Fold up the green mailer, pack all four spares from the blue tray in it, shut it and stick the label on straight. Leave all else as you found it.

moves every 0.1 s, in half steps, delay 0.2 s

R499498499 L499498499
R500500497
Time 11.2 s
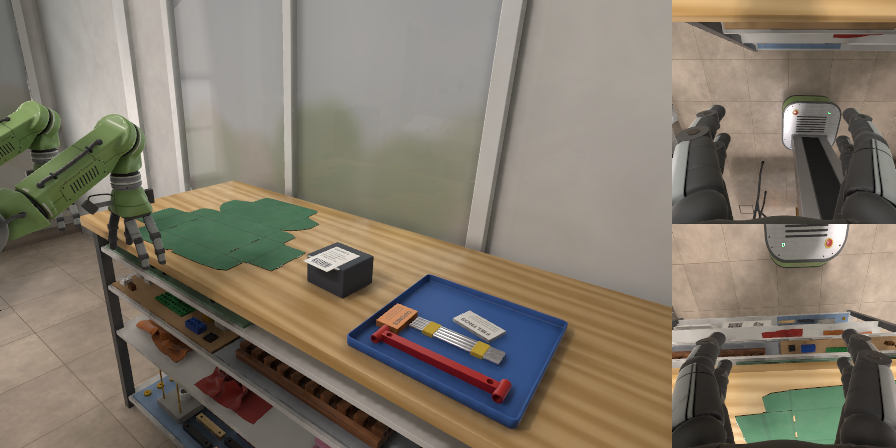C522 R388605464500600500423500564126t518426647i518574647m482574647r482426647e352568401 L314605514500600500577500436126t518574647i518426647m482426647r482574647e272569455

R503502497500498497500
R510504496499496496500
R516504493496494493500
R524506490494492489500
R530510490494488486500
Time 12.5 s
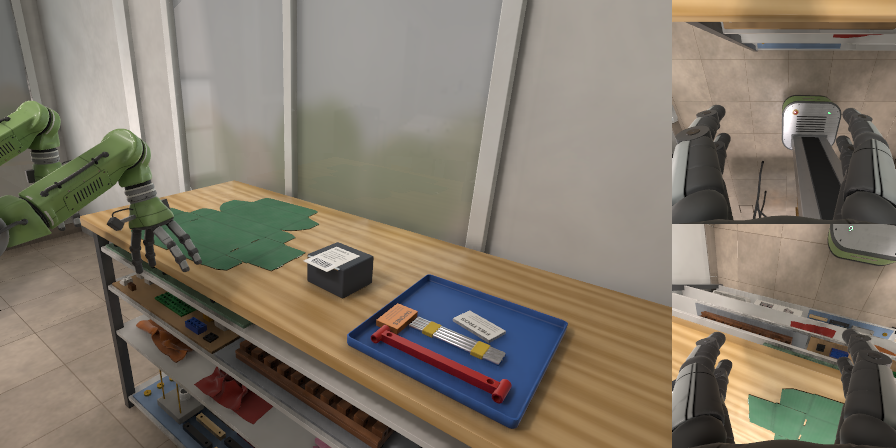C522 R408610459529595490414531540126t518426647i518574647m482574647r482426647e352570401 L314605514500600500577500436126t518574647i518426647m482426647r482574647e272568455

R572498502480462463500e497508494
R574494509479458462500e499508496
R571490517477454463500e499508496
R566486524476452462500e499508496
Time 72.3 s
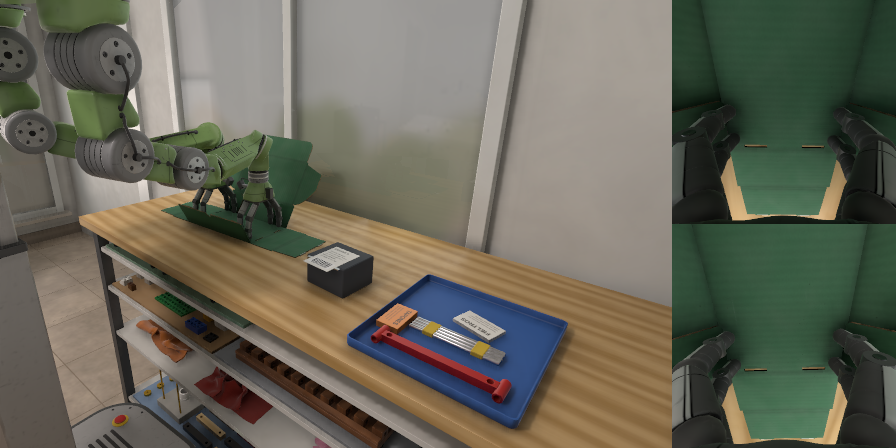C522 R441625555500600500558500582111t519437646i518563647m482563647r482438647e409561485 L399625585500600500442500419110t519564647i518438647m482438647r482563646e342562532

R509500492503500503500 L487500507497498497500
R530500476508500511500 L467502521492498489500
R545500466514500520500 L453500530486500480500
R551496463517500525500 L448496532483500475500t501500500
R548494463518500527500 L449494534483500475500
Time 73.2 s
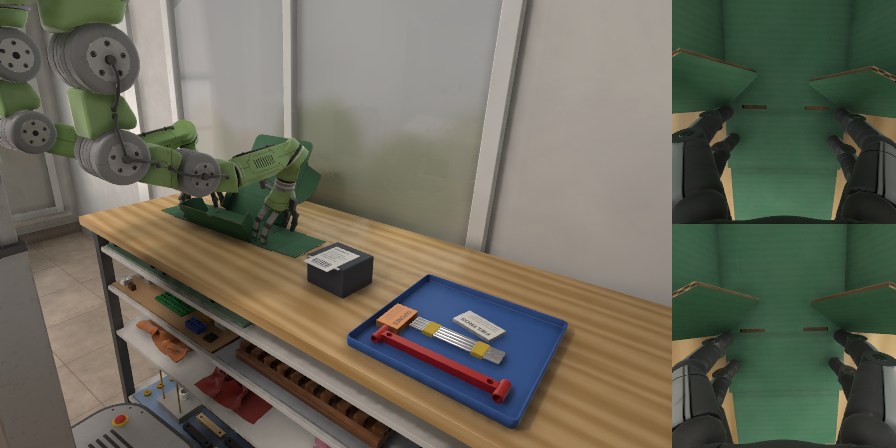C522 R455623545473594519558500582112t518436646i518564646m482563647r482437647e420562476 L384623595527594481442500418112t519564646i518435646m482437647r482563646e331562539

R514492489507500510500 L483492508e491500517
R501496496
hold
hold
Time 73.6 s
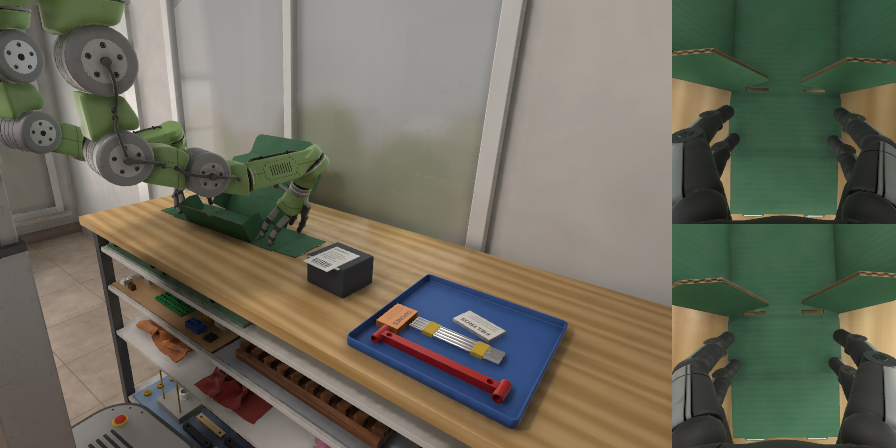C522 R459622542464590525558500582110t518437647i518563647m482563647r482437647e424561474 L380622598536590474442500418111t519563646i518436646m482437647r482563646e328562543

hold
hold
L500500497
hold
hold
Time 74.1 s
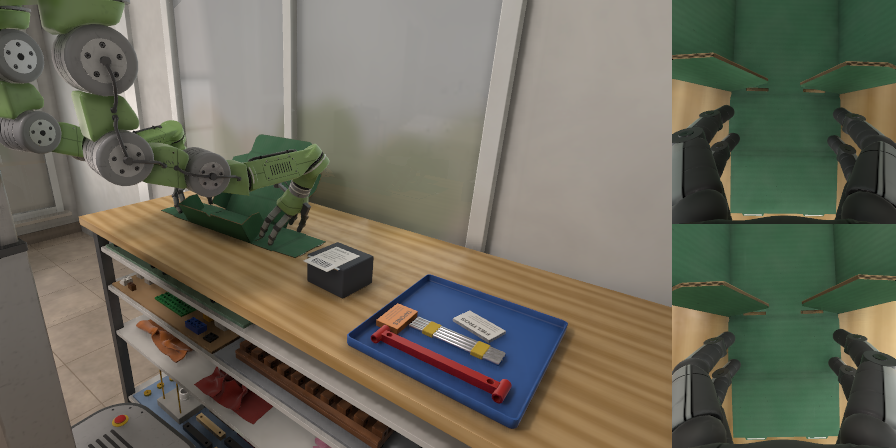C522 R459622542464590525558500582110t518437647i518563647m482563647r482437647e424561475 L380622598535590474442499418111t519563646i518436646m482437647r482563646e328562543

hold
R516480487510500513500t500505499i500494500m500495500r500505500
R535462476517498523500t500510500i500489500m500489500r500511500 L499498499503500503500
R542460472521490521500t500510500i500488500m500488500r500512500 L501498499
R537470475523480511500t500508500i500488500m500488500r500512500 L503498497503500503500
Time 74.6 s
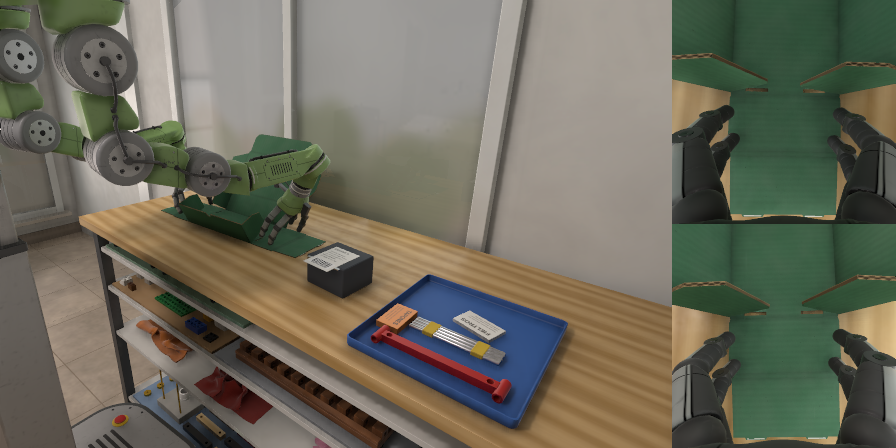C522 R460621542461588527558500582108t518438647i518562647m482562647r482438647e426560474 L380622598535590474442499418111t519563646i518436646m482437647r482563646e328562543

R524486482520474500500t500505500i500488500m500488500r500512500 L500498497503500503500
R516494487516470490500t500504500i500488500m500488500r500512500 L499498499504500504500
R509500489513470487500t500506500i500488500m500488500r500512500
R509498492514470486500t500508500i500488500m500488500r500512500 L499498499503500503500
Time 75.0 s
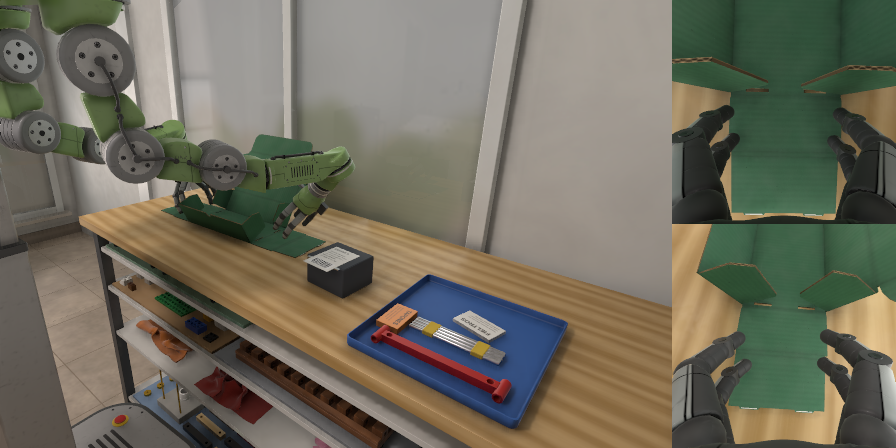C522 R468614537450579534547492588081t518450647i518547647m482547647r482453647e435556473 L381622598533591476442500418111t519563646i518436646m482437647r482563646e328562542

R509500492514470486500t500509500i500488500m500488500r500512500 L499498499501500504500
R511500492514470486500t500509500i500490500m500489500r500511500 L500498497501500504500
R510502490514470486500t500511500i500495500m500495500r500505500 L500498497503500503500
R510500490514470486500t500512500i500496500m500496500r500504500 L499500499504500504500
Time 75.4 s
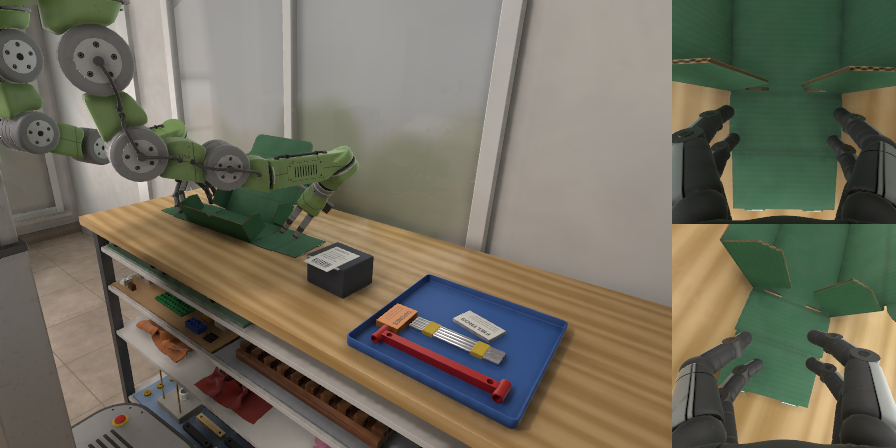C522 R470614535451581532525479594058t518458647i518532647m482532647r482468647e436556474 L381622598531593478442500418111t519563646i518436646m482437647r482563646e329562541

R510498490514470486500t500503499i500495499m500495499r500505499 L499500499
R510498490514470486500t500510497i500482495m500482495r500518495 L497498497503500503500
R510500490514470486500t500504500i500499500m500501500r500499500 L500498497503500503500
R510500490514470486500t500508499i500493498m500493498r500507498 L500498497503500503500
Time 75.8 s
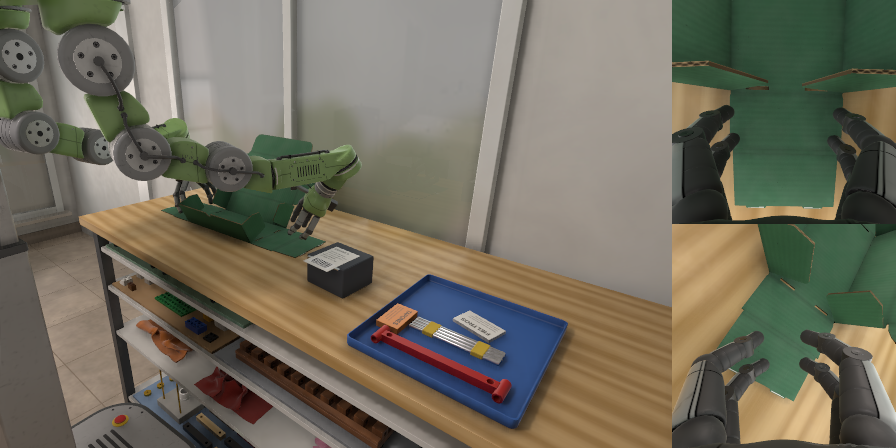C522 R473615533452583529501467595039t518470647i518526646m482525647r482475647e437557474 L381622598528594480442500418111t519563646i518436646m482437647r482563646e329562541

R510500490514470486500t500499501i500509502m500509502r500491502 L499498499503500503500
R511500492514470486500 L499498499501500504500
R510500490514470486500i500507502 L500498500501500504500
R509500492514468486500m500503501r500497501 L500498500503500503500
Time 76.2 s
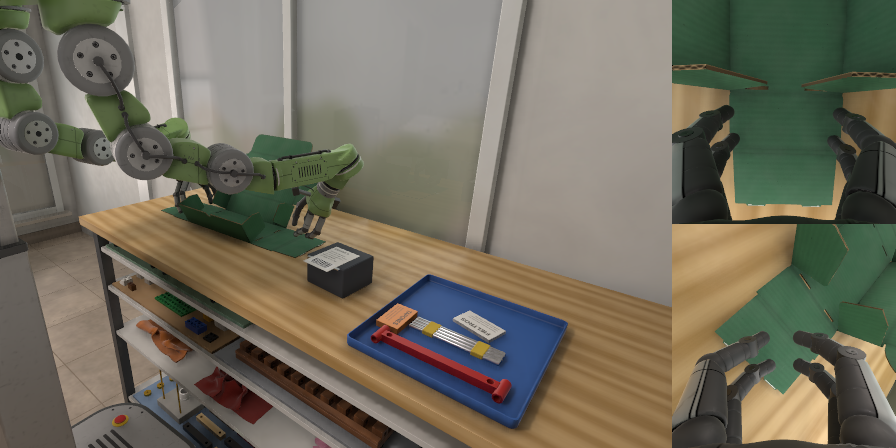C522 R475615531455585528477459588026t518477646i518518645m482519645r482481645e438558473 L381622598526595482442500418111t519563646i518436646m482437647r482563646e330562540

R509500492514468486500 L499500499504500504500
R510500490514470486500
R510500490516472487500 L500498497503500503500
R509500492516470487500 L500498497503500503500
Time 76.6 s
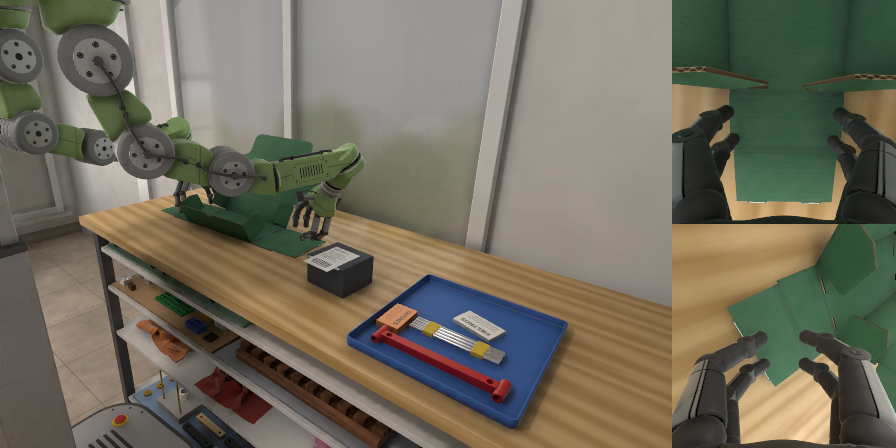C522 R478616530457586526453454575035t518474646i518525647m482526647r482474647e438560473 L381622598523596484442500418111t519563646i518436646m482437647r482563646e330562540

R510498490516470484500 L499498499503500503500
R510500490514472486500 L499500499503500503500
R504504493509482492500 L499506499
R500508497 L499516499
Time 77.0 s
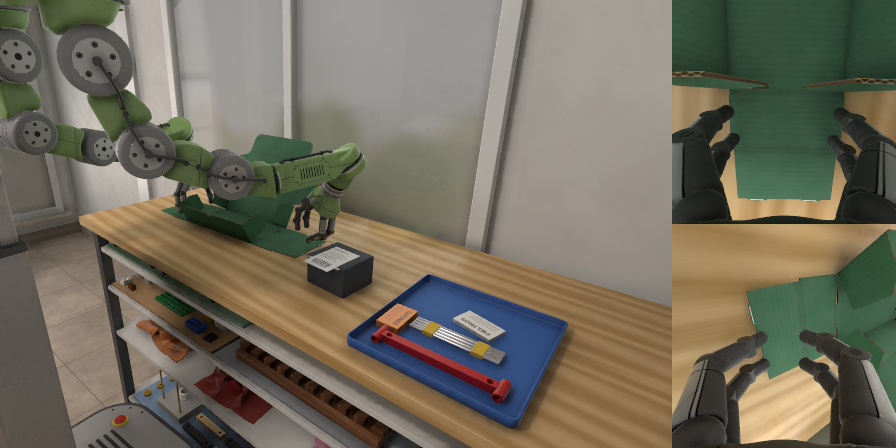C522 R481616528461588527432452555035t518474646i518525647m482526647r482474647e438562472 L381622598521597486442501418111t519563646i518436646m482437647r482563646e331563539

R497510500 L499520499
R497508500 L497520497
L497514497
Lm500499500
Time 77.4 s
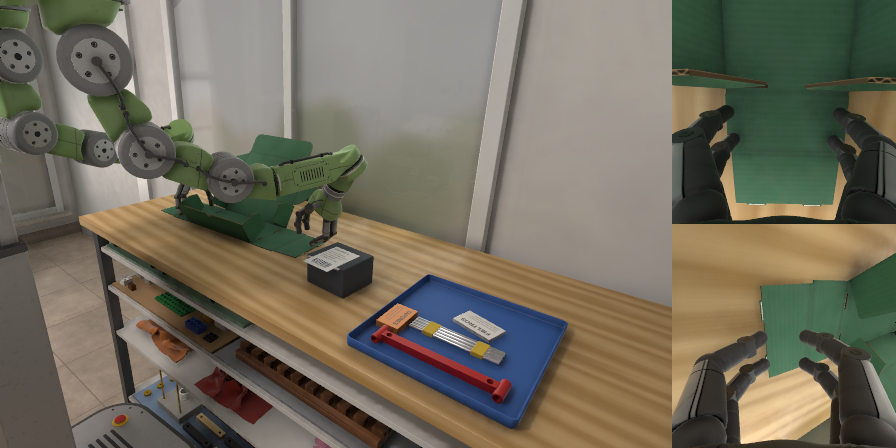C522 R481618527461588527428453550035t518474646i518525647m482526647r482474647e439562472 L381624598520597486442501418111t519563646i518436646m482437647r482564646e331563539

R499500501
Lr500498502
R499500501
R500510500 L496514496r500497502
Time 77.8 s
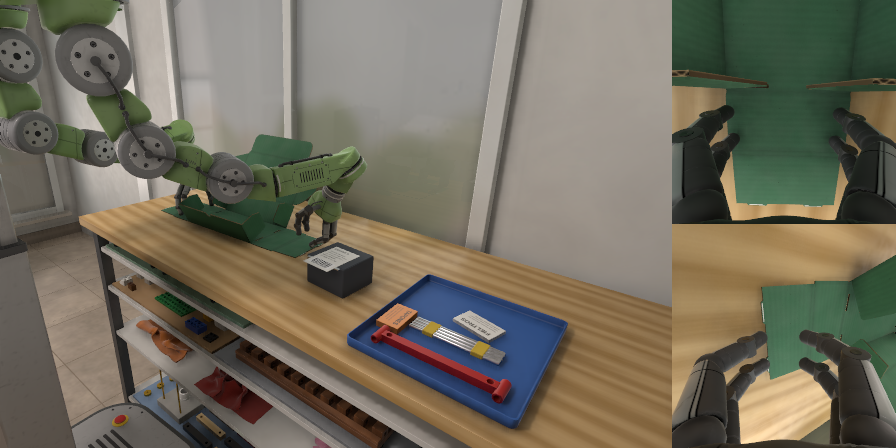C522 R481619527461588527428453550035t518474646i518525647m482526647r482474647e439563472 L381624598520597487442501418111t519563646i518436646m482438647r482564646e331563539

R500522500499500499500 Lm500498500
R497524500
R499518501 Lr500496502
R496510501
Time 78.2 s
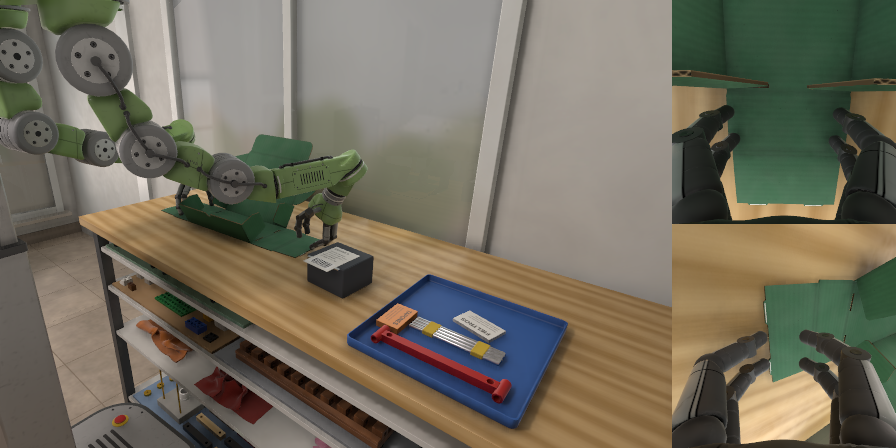C522 R482621527461588527428453551035t518474646i518525647m482526647r482474647e439563472 L381624598520597487442500418111t519563646i518436646m482438647r482564646e332563539

R493504504
R487504507t500499501 Lr500496501
R483504508
R482502510t500498501 Lm500498500r500496501
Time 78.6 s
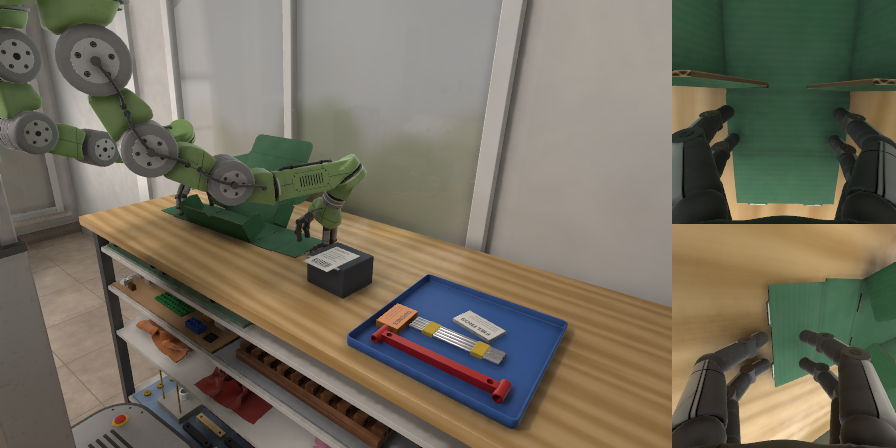C522 R481623528462589527427454551034t518476646i518525647m482526647r482475647e438564472 L381624598519597486442500418111t519563646i518436646m482437647r482564647e332563540

R483502508
R487502507t500497501 Lm500498499r500495501
R489500506
R492496503
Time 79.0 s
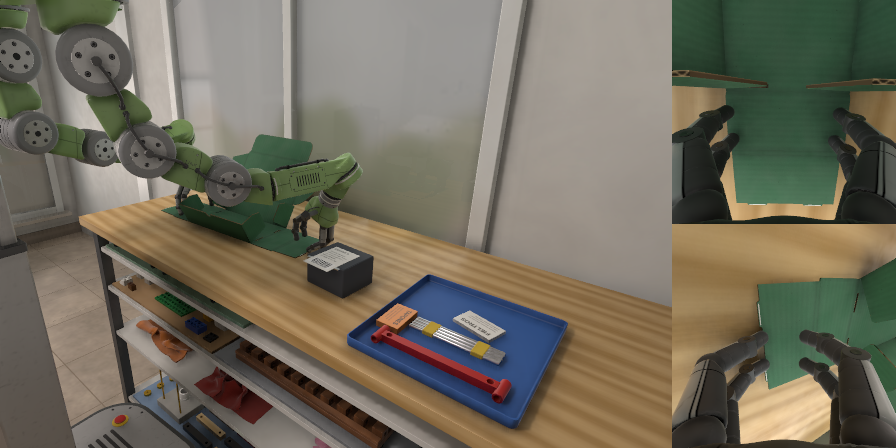C522 R479623529462589527427454551035t518475646i518525647m482526647r482473647e437565472 L381624598519597486442500418111t519563646i518436646m482437647r482564647e332563539

R493488501r500504500 Lm500499500
R492478503t500501500r500505499e497502500 Le496506496
R490466507
R484462510t500501500r500507499 Lr500494502
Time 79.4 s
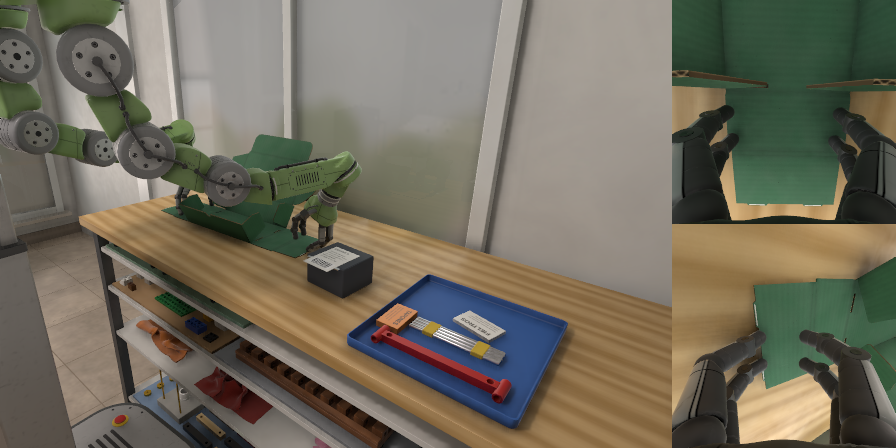C522 R479622529462589526427454551037t518473647i518525647m482526647r482470648e436565472 L381624598519597486442500418111t519563646i518436646m482437646r482564646e332563539

R477460514t500502499r500509498
R470462518t500503499r500510498 Lr500494502
R462464524r500512498
R455470528t500505499i500496499m500495499r500509498
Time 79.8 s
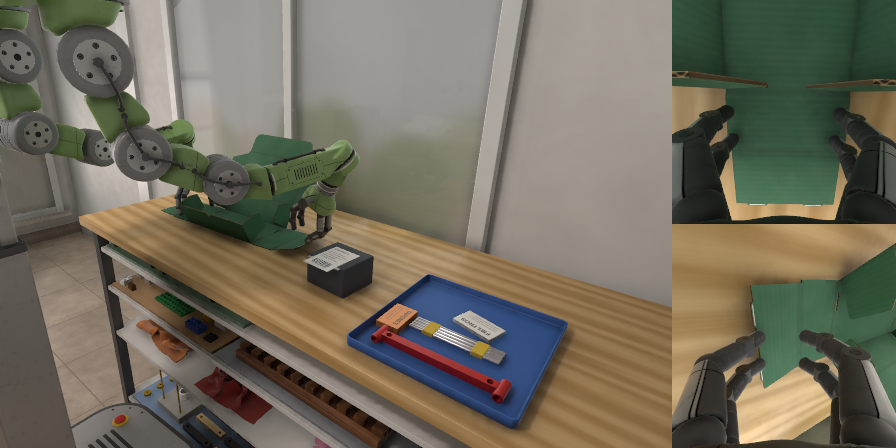C522 R477615530463589526427454551037t518472647i518525647m482526647r482469648e435564473 L381624598519597487442500418111t519563646i518436646m482437646r482564646e332563539

R452480531t500507498i500491497m500490497r500513497 L499514496500500497500r500493502
R448490532t500499500i500501500m500501500r500506499 Lm500501501
R448500532m500504501r500505501 Lm500502501
R448512532t500494502 Lr500492502
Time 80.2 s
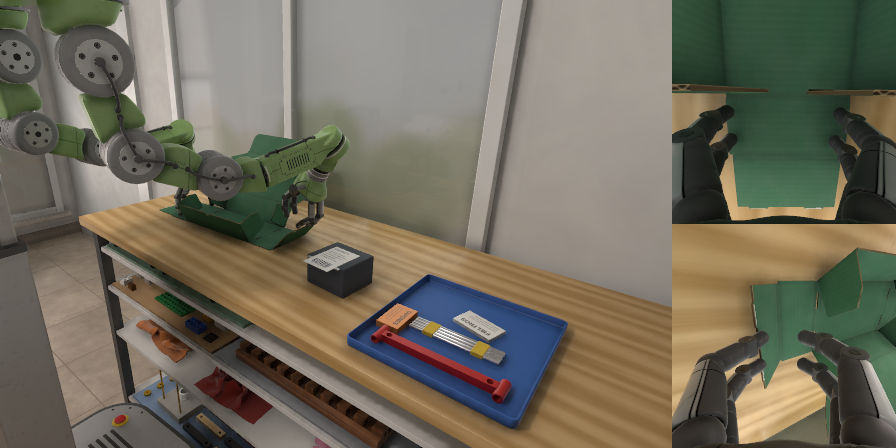C522 R471607535464589527427455551029t518477646i518522646m482521646r482471646e432562474 L381624598519597486442500419111t519563646i518436646m482435646r482564646e332563540

R456520527t500493503r500501503 Lm500503501
R493516501t500491503r500497503 Lm500504501
R534508475t500488503r500494504
R558504456t500486503r500491504 Lm500505502r500492503
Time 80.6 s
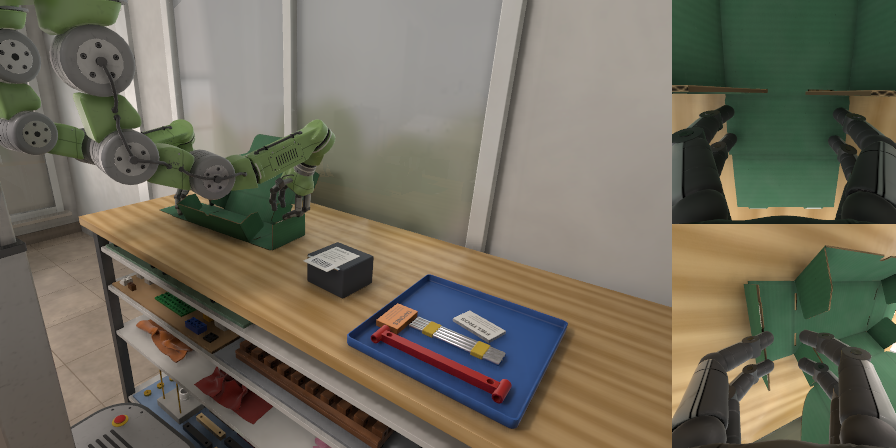C522 R461606542463589527427454551027t519483644i518525646m482525647r482482644e427563475 L381624598519597486442500419111t519563646i518436646m482434646r482564646e332563540

R562504455t500487503r500492503
R564498456t500499500r500498500 Lm500505502r500490503
R557500458t500505499r500500499 Lm500504501
R534502472r500501498 Lr500489502
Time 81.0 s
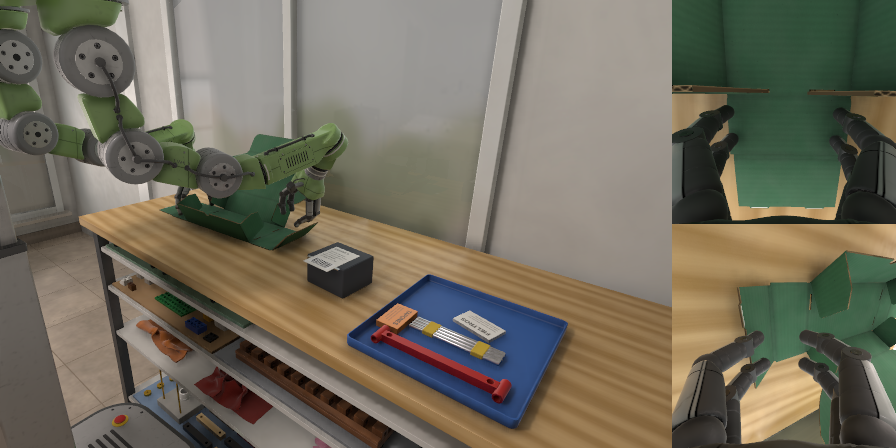C522 R471606535462588527428453551040t519469648i518525646m482525647r482474648e433560474 L381624599519597487442500418111t519563646i518436646m482436647r482565646e332563540

Rr500501499 Lr500488502
R500498500 L497514494m500505500
R499498501
R499504501500500500500 Lr500488503
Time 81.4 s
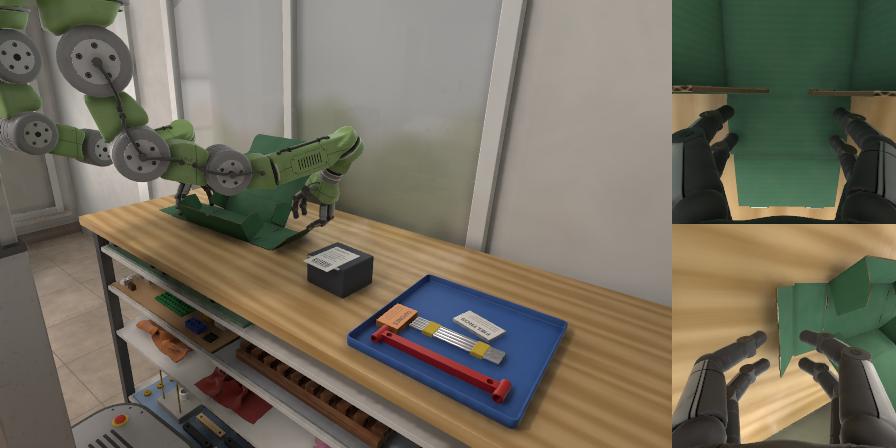C522 R479607529461588527428453551036t519474647i518525646m482525647r482474647e438559472 L381624598519597487442500419111t519563646i518436646m482436647r482565646e332563539

R500524500506500506500
R500542503508500511500 Lm500506501r500487502
R490542507
R482532513500500500500
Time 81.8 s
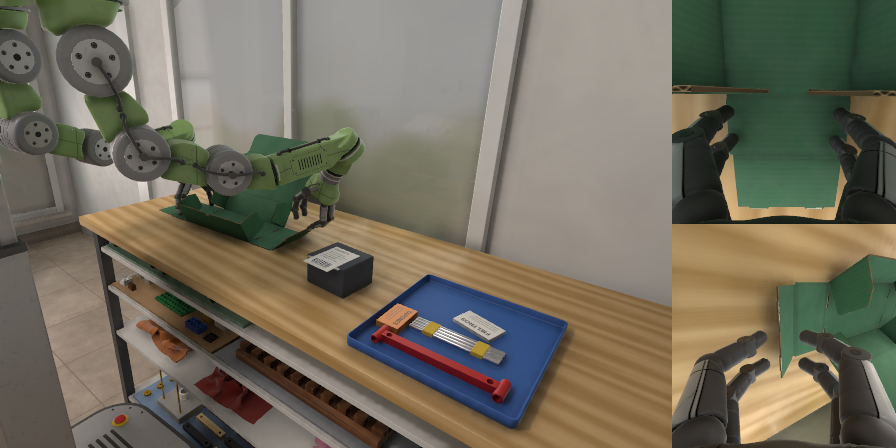C522 R479610529459587529429450549036t519474647i518525646m482525647r482475647e439560472 L381624598519597486442500419111t519563646i518436646m482436646r482565646e332563540

R473526516497500494500 Lm500506502r500486503
R475524517497500494500
R483516511
R494504503 Lr500485503
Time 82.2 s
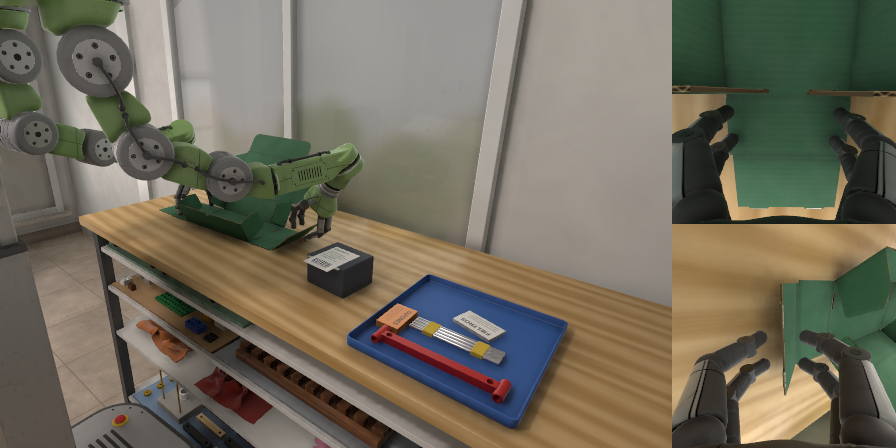C522 R476617532458586529429450549036t519474647i518525646m482525647r482475647e436564473 L381624598519597487442500419111t519563646i518436646m482436646r482564646e332563539

hold
Lm500507502
Rt500503500i500498500m500497500r500503500
Rt500505500i500495500m500495500r500505500 Lr500484503
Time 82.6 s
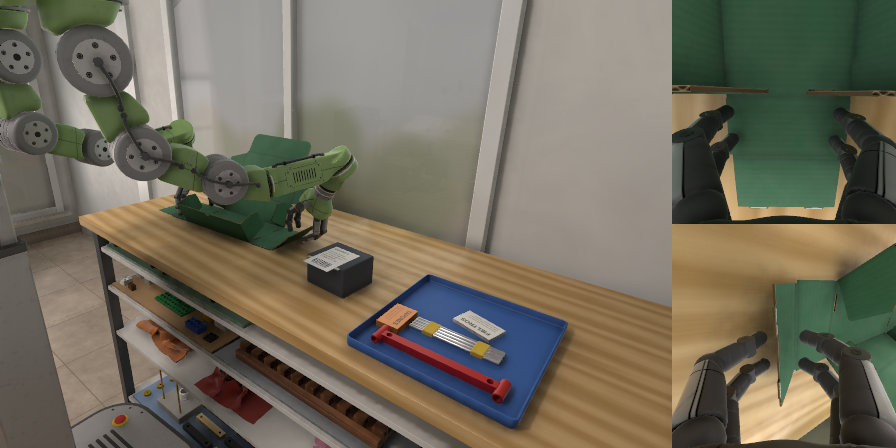C522 R475618532459587528429450549036t519474647i518525646m482525647r482475647e435564473 L381624598519597487442500418111t519563646i518436646m482436646r482564646e332563539

Rt500505500m500495500r500505500
Rt500505500i500495500m500495500r500505500
Rt500505500i500495500m500495500r500505500
Rt500505500i500495500m500495500r500505500 Lr500483503
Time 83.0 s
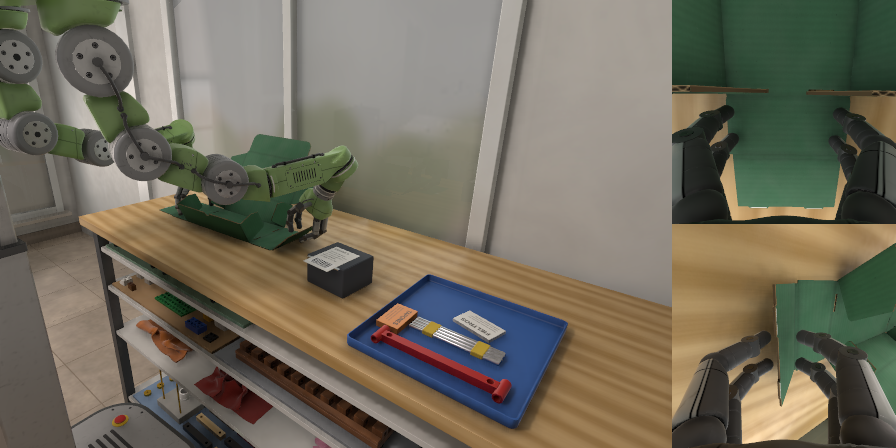C522 R475618532459587528429450550026t519479647i518521646m482521647r482479647e435564473 L381624598519597487442500418111t519563646i518436646m482436647r482564646e332563539

Rt500505500i500495500m500495500r500505500
Rt500505500i500495500m500495500r500505500
Rt500505500i500495500m500495500r500505500
Rt500505500i500495500m500495500r500505500 Lm500508501r500482503
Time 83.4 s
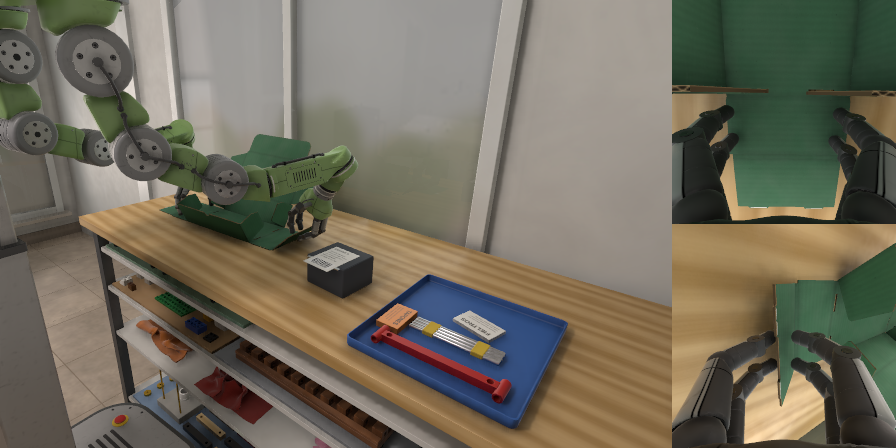C522 R475618532459587528429450550013t519486647i518515647m482514647r482486647e435564473 L381624598519597487442500418111t519563646i518436646m482436647r482564646e332563539

Rt500505500i500495500m500495500r500505500
Rt500505500i500495500m500495500r500505500
Rt500505500i500495500m500495500r500505500
Rt500501499i500499499m500498499r500503499 Lm500507502
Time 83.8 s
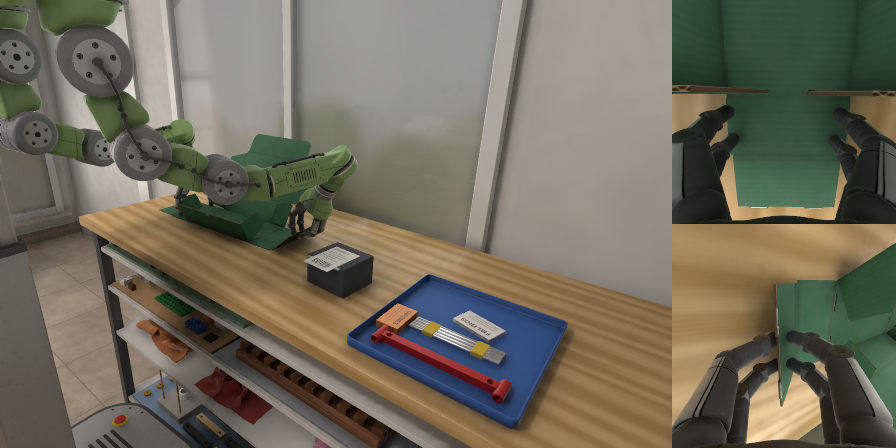C522 R475618532459587528429450549002t519492647i518509647m482509647r482491647e435564473 L381624598519597487442500418111t519563646i518436646m482437646r482564646e332563539

Rt500506497i500492496m500491496r500508496 Lr500481504
Rt500511494i500485492m500484491r500515492 Lr500481503
Rt500514493i500480490m500479489r500519490 Lr500481503
hold
Ri500482491
Rm500481490
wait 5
Lr500481502
hold
hold
R483474511494500492500
R467448521489500483500 Lm500506501
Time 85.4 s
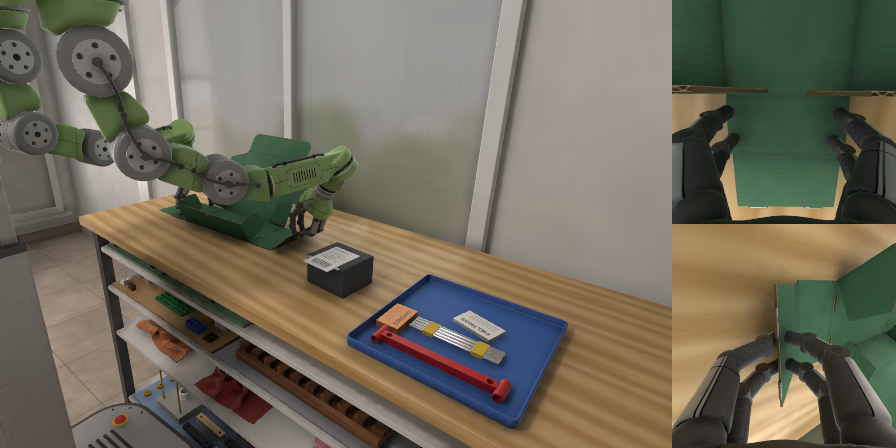C522 R474618532459587528429450549000t519493646i518507646m482507646r482493646e435564473 L381624598519597487442500418111t519563646i518436646m482437647r482562647e332563539

R459436527487500479500
R456440530487500479500
R450444532489502477500 Lr500484503
R448450535492502475500 Lr500485503
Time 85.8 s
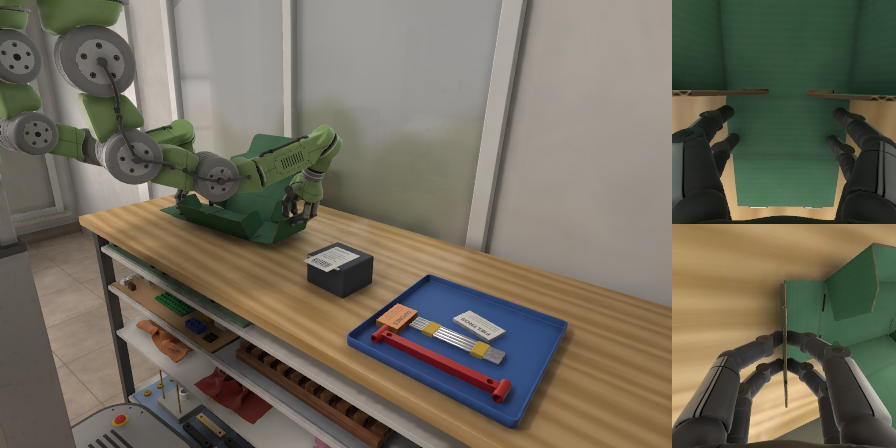C522 R468607537472594521423465553000t519494646i518508646m482508646r482494646e428562475 L381624598519597486442500418111t519563646i518436646m482437647r482561647e332563540

R443458537494502472500
R438464539496502473500 Lr500485503
R435472542497502475500 Lr500486503
R433480544501502476500t500510496i500479489m500478488r500515492
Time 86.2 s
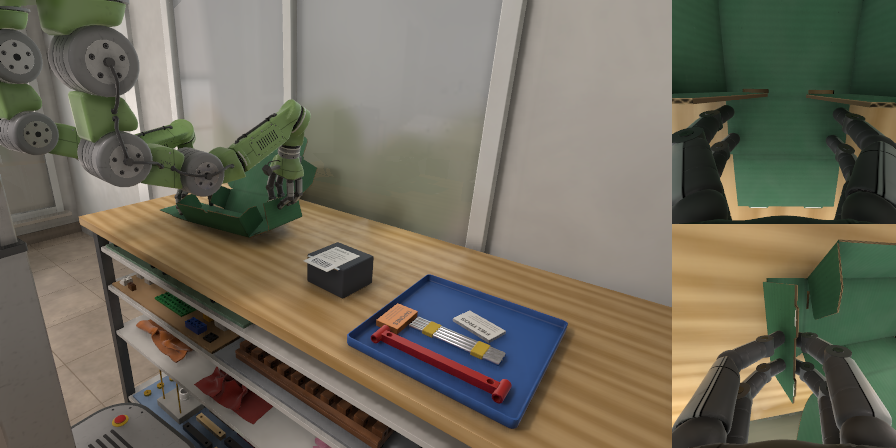C522 R457598544491598515419484556000t519495645i518509647m482509648r482495645e418562478 L381624598519597486442500418110t519562646i518436646m482438647r482561647e332563540

R433490544501502476500
R441496539501502482500 Lr500487502
R483502511504500499500t500509496i500480489m500476486r500514493 Lm500505501
R531506480507500516500 Lm500504501r500488502
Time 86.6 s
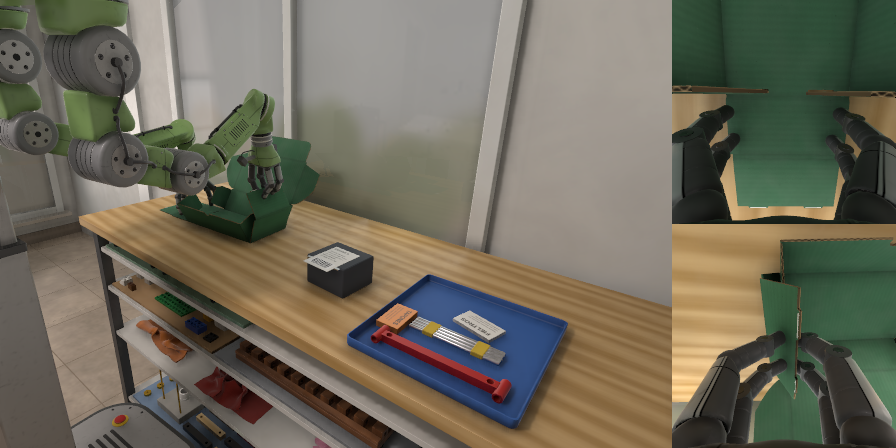C522 R446595552506599513418498557000t519496644i518509647m482511649r482496645e411563480 L381624598519597486442499418110t519562646i518436646m482438647r482561647e332563540

R558514462508500525500t500508497i500479489m500475485r500512494 Lr500489502
R562520461508500528500
R559524461508498528500
R552526465508498528500 Lm500503502r500490502
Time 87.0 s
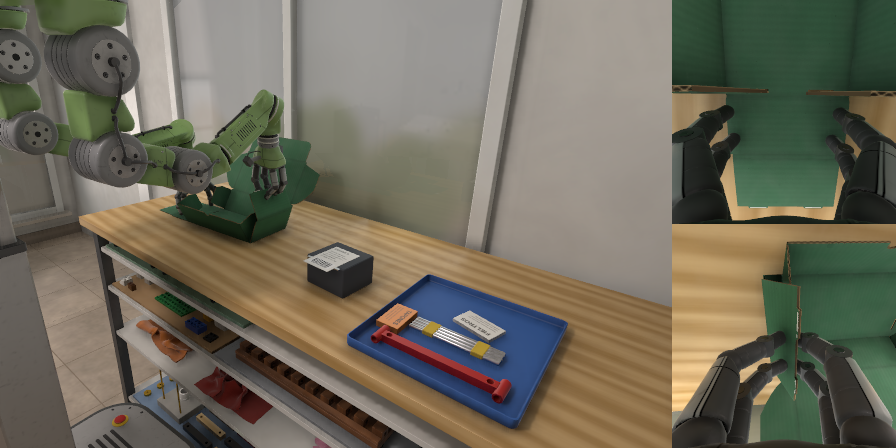C522 R453596547493598516419485556000t519495645i518509647m482510648r482496644e415561478 L381624598519597486442500418110t519562646i518436646m482438647r482561647e332563540

R533520479i500478488m500476486r500512495 Lm500503501
Lr500491502
R500502500501500501500 Lm500502501
hold
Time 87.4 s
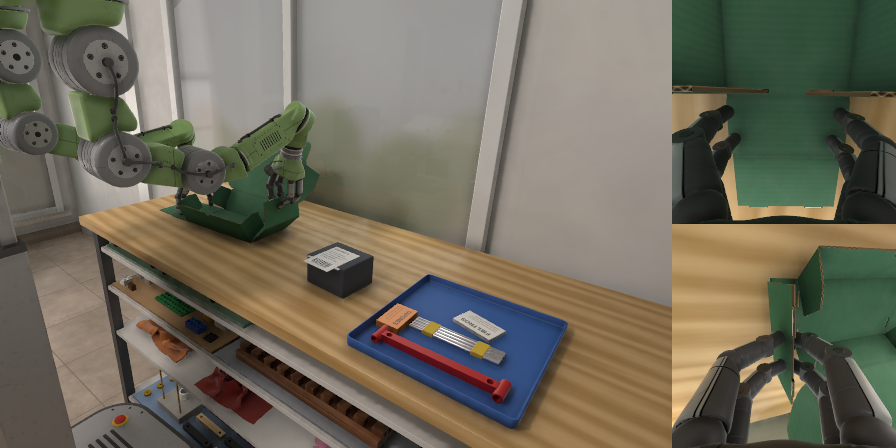C522 R460599542481596519421473555000t519495645i518509646m482509647r482496644e421560477 L381624598519597487442500418110t519562646i518436646m482439647r482561647e332563540

Lm500501500r500492501
L499500501500500500500
hold
Lm500501500r500497501
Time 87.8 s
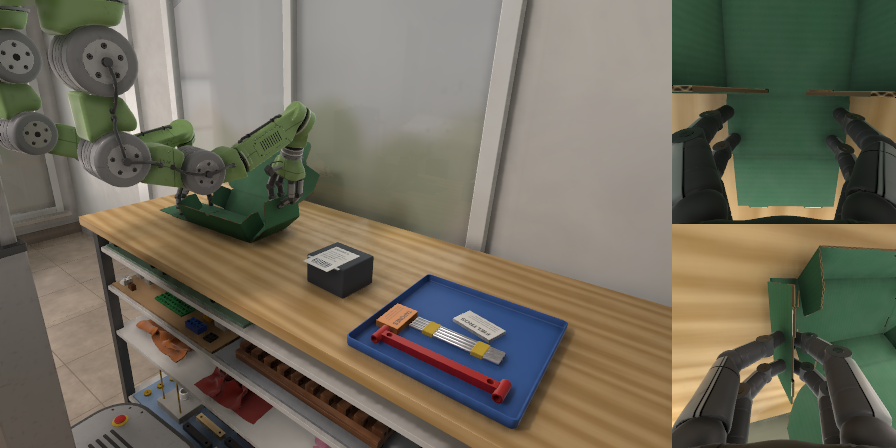C522 R460599542481596520421473555000t519495645i518509646m482509647r482496644e421560476 L381624598518597486442499418110t519562646i518436646m482438647r482558647e332562540

Lm500498500r500504500
Rm500476486r500511496 Lr500505499
L499498499500500500500r500506499
L499498499r500506499
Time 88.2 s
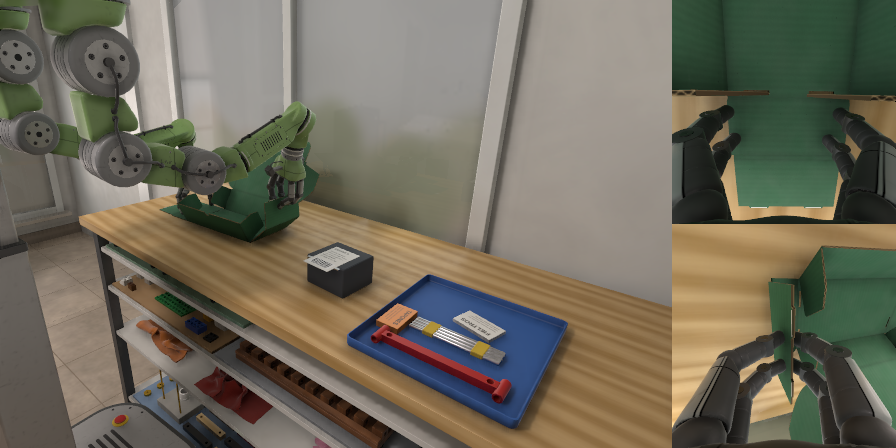C522 R460600542481596520421473555000t519495645i518508646m482509647r482495644e421560476 L381624599518597486442499418110t519562646i518436646m482438647r482557648e332562540

hold
Rm500476485 Lr500501499
hold
Rt500508497i500482491m500479488r500511496 Lt500502501i500500501m500499500r500501500
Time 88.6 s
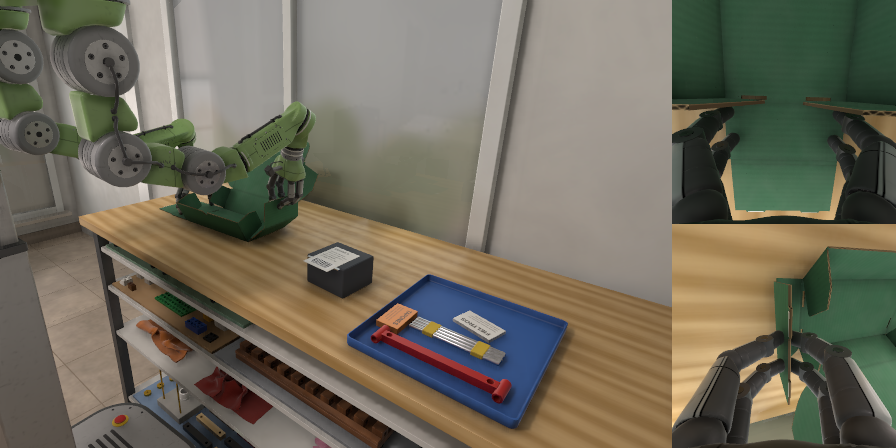C522 R460600542481596520421473555000t519494645i518508646m482508647r482495645e421561476 L381624599518597486442499418110t519562646i518436646m482437647r482563647e332562540

R500500497500500503500t500504499i500492497m500491496r500505499 Lt500507500i500494500m500493499r500507500
R501500496497498506500t500500499i500501500m500501500r500501500 Lt500509500i500492500m500491499r500509500
R504500496497498508500t500499500i500501500m500501500r500499500
R504496496497498508500t500498500i500501500m500501500r500498500
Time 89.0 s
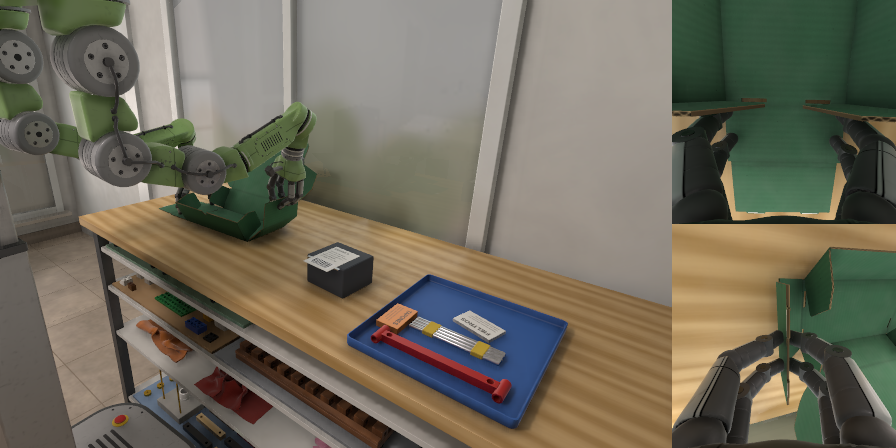C522 R461600542479596519421472555000t519494646i518509647m482509647r482494646e422560477 L381624599518597486442499418122t519569647i518431646m482432647r482569646e332562540

R504488496500498506500t500498500i500501500m500501500r500498500
R501478496501500504500t500496499i500504499m500504499r500496499
R501474496503500506500t500490500i500510499m500510499r500489500
R501474496503500506500t500484501i500514500m500515500r500484501
